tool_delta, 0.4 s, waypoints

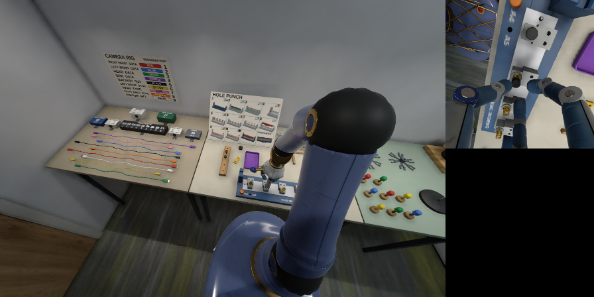R 213 673 336, 0 100 -1, 40 1 92, 24, tips 0 -20 147, 17 10 146, -17 10 146. Base. Camera 790, 0 79 62, 100 0 0

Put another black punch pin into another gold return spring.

R633548479500500500501t500500500i500500500m500500500 B500500500
